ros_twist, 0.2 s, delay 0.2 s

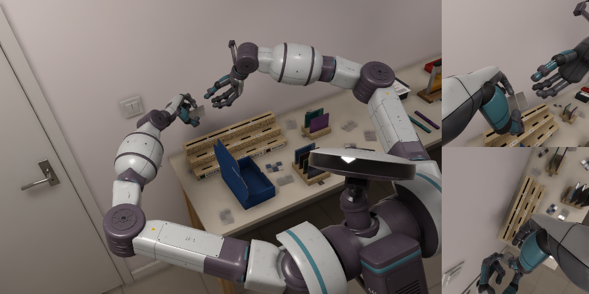R 857 117 410, 31 82 -48, 16 -55 -82, 32, tips 21 32 153, 30 84 154, 6 84 154. L 870 185 355, 4 -71 -71, -92 25 -30, 25, tips 24 -27 134, 25 -89 135, 9 -55 79. Base. Camera -408 534 1361, 70 -23 -67, -41 -91 -11

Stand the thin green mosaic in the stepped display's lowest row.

right_twist: {linear: {x: 0.000, y: 0.000, z: 0.000}, angular: {x: 0.00, y: 0.00, z: 0.00}}
right_gripper: {position: 0.032}
right_thumb: {thumb_x: 0.000, thumb_y: 0.000, thumb_z: 0.000}
right_index: {index_x: 0.000, index_y: 0.000, index_z: 0.000}
right_middle: {middle_x: 0.000, middle_y: 0.000, middle_z: 0.000}
left_twist: {linear: {x: 0.006, y: -0.001, z: 0.009}, angular: {x: -0.01, y: -0.01, z: 0.03}}
left_gripper: {position: 0.009}
left_thumb: {thumb_x: 0.000, thumb_y: 0.000, thumb_z: 0.000}
left_index: {index_x: 0.000, index_y: 0.000, index_z: 0.000}
left_middle: {middle_x: 0.000, middle_y: 0.000, middle_z: 0.000}
cmd_vel: {linear: {x: 0.000, y: 0.000}, angular: {z: 0.00}}
